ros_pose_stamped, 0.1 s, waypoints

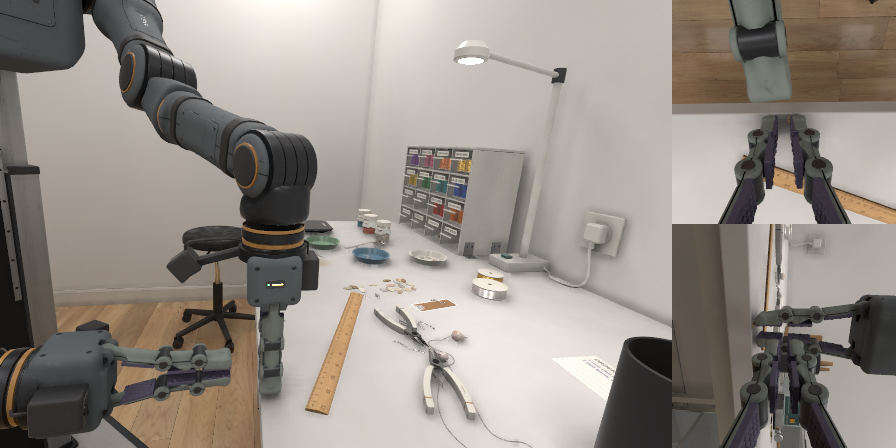R 565 17 38, 63 78 -7, 5 5 100, 6. L 601 65 22, 1 0 -100, -71 70 -1, 11. Camera 822 -194 272, -48 85 -22, 86 51 7
right_pose: {position: {x: 0.5647, y: 0.0169, z: 0.0378}, orientation: {x: 0.244, y: 0.690, z: 0.643, w: 0.226}}
right_gripper: {position: 0.0058}
left_pose: {position: {x: 0.6010, y: 0.0648, z: 0.0217}, orientation: {x: -0.385, y: 0.923, z: -0.003, w: 0.002}}
left_gripper: {position: 0.0110}

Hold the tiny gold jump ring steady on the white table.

right_pose: {position: {x: 0.5643, y: 0.0174, z: 0.0379}, orientation: {x: 0.244, y: 0.690, z: 0.643, w: 0.226}}
right_gripper: {position: 0.0079}
left_pose: {position: {x: 0.5986, y: 0.0671, z: 0.0228}, orientation: {x: -0.388, y: 0.922, z: -0.002, w: 0.002}}
